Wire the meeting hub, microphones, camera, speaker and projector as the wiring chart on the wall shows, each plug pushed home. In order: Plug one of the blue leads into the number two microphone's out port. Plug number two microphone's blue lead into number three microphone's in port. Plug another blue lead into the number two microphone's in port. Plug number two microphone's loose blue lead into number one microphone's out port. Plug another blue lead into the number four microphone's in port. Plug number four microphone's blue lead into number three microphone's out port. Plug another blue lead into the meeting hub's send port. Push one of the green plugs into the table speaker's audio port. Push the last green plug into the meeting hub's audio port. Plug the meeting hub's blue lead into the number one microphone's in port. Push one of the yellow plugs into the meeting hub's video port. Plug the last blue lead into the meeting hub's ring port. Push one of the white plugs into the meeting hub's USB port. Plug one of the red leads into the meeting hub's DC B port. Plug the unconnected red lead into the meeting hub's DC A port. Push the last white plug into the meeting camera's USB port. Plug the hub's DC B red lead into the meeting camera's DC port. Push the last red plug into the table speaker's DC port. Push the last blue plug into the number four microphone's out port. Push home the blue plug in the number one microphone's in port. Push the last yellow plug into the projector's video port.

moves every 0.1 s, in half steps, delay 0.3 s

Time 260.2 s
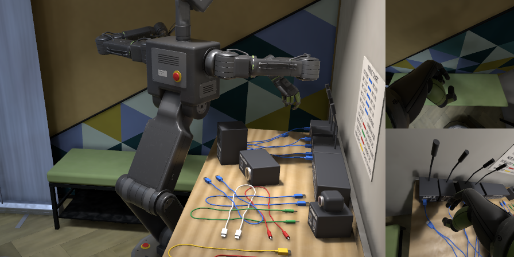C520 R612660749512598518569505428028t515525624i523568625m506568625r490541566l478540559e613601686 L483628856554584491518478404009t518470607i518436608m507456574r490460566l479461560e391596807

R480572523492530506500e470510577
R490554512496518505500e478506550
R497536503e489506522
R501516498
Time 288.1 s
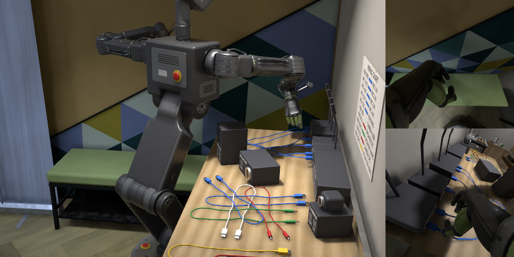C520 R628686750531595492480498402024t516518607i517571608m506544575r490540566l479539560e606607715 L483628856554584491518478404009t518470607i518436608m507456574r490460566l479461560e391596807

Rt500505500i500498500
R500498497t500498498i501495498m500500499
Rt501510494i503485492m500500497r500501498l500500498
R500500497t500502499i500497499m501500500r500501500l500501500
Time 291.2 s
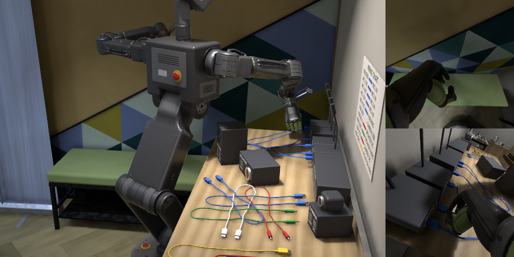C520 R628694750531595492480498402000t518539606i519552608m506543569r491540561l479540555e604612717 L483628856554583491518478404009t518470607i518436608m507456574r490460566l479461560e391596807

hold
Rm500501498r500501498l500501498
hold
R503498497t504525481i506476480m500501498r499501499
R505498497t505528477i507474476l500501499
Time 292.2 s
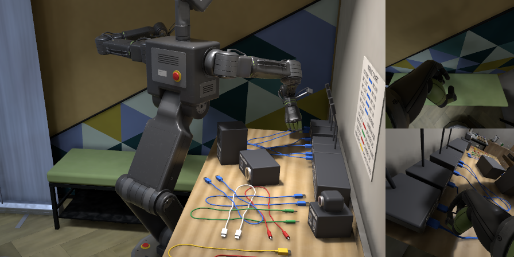C520 R629694750531595492479498402000t517540606i519553608m507545562r490543556l478542551e604612717 L483628856554583491518478404009t518470607i518436608m507456574r490460566l479461560e391596807

R528496490498506499500
R530496489500506497500
R535496488500506497500
R536496486500506497500
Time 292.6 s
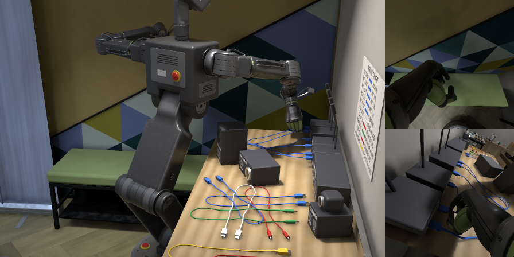C520 R630693750530595490476498403000t515542605i519555607m507545562r490543556l478542550e604612718 L482628856554583491518478404009t518470607i518436608m507456574r490460566l479461560e391596807

R539494486500506497500
R540494484t509526478
hold
hold
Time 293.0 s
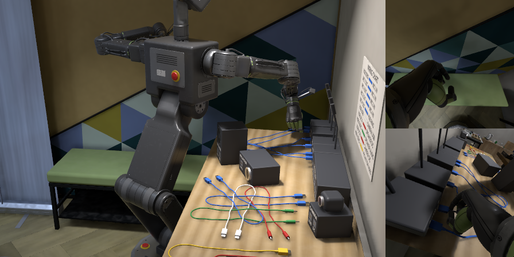C520 R630693751530595489473498404000t514542604i519555607m507545562r490543556l478542550e603613719 L482628856554583491518478404009t518470607i518436608m507456574r490460566l479461560e391596807

hold
hold
R541496483
hold
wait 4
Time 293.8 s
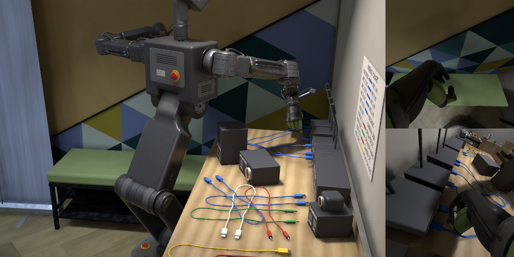C520 R630693751529595489472498404000t514543604i519556607m507545562r490543556l478542550e603613719 L482628856554583491518478404009t518470607i518436608m507456574r490460566l479461560e392596807

hold
hold
hold
R541496483
R542496486
hold
R542498486
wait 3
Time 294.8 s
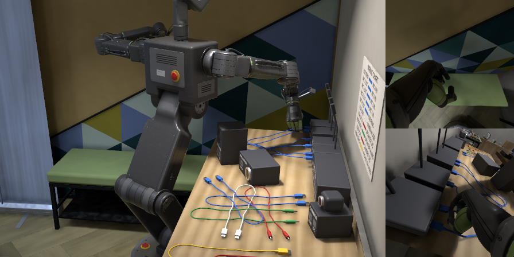C520 R630693751530595489472498404000t514544604i519557607m507545562r490543556l478542550e603614720 L482628856554583491518478404009t518470607i518436608m507456574r490460566l479461560e392596807

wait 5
R542496486
R542496489
hold
R542496489
hold
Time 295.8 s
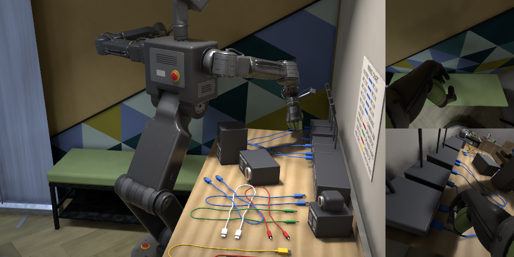C520 R630694751530595489472498404000t514544604i519557607m507545562r490543556l478542550e602614720 L482628856554583491518478404009t518470607i518436608m507456574r490460566l479461560e392596807

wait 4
R540496490
R542496491
hold
R535496490
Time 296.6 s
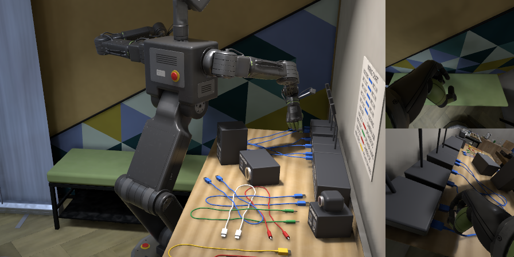C520 R630694751530595489471498404000t514544604i519558606m507545562r490543556l478542550e602614720 L482628856554583491518478404009t518470607i518436608m507456574r490460566l479461560e392596807

hold
hold
hold
hold
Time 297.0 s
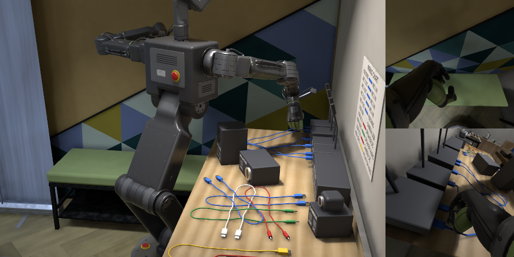C520 R631694752530595489471498404000t514544604i519558607m507545562r490543556l478542550e602614721 L482628856554583491518478404009t518470607i518436608m507456574r490460566l479461560e392596807

hold
R523498491501496498500t507521482i507470479m500500501r500500501l500500501
R514498493501492498500t505510492i504481490m500499505r500499502
R504498495501490498500t503495500i500498499m500498508r500498505l501498505
R497500495500490500500t503489503i499505501m500500506r500498508l501497508
R494498489500492500500t503489502i499507501m500500504r500498507
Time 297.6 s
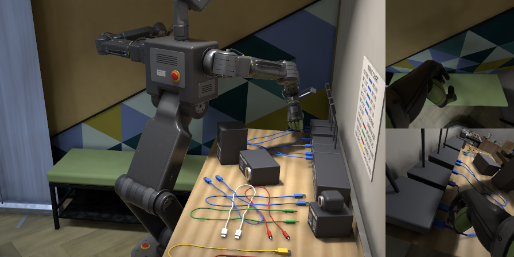C520 R631693752530595489472498404000t514544604i519557607m507545563r490543556l478542551e602614721 L482628856554583491518478404009t518470607i518436608m507456574r490460566l479461560e392596807

R490498484500494500500t502491502i499507501m500500502
R491496487500496500500t502494501i500502500m500500502r500500502
Rt501498501m500500502
R498498496m500500503
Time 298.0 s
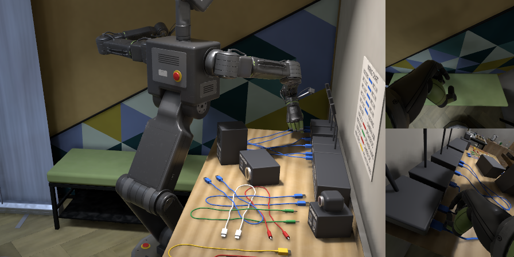C520 R631694751532594491478498402005t517533606i518561608m507544570r490540564l479539559e603612719 L484628856554584490518478404009t518470607i518436608m507456574r490460566l479461560e392596807

Rt499502500
Rt499503499i500499500
Rt499503499
Rt499503499
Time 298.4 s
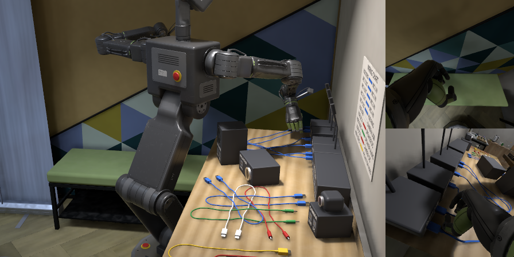C520 R630693750532594491480498402009t519529607i518563607m507543573r490541566l479539559e604612717 L483628856554583491518477404009t518470607i518436608m507456574r490460566l479461560e391596807

Rt499503499
R498496496t499504499 L501498496t500505500i500495500
R494482498500498500500 L506510490500494500500
R491466495503494500500 L514526483499488502500
R489446491504478498500t500503498 L527548475495480503500
R490438484504464498500t501500500 L537566469493472505500
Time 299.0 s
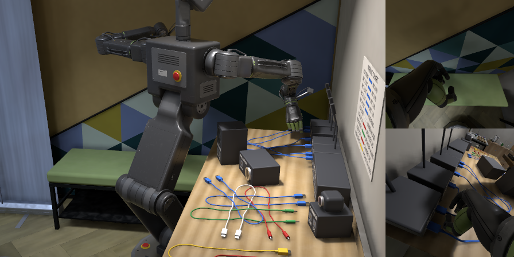C520 R629693750532594491480498402006t517531607i518562607m507543574r490541566l479539559e604611717 L483629856554583491518478404012t517472607i518434608m507456574r490460566l479461560e391596807

R494446479505454497500t501498500 L546576463493466505500
R498456475508448497500 L548580457492462503500
R499456473510444498500 L553574448492460503500
R501450472510444498500 L557564438493456505500
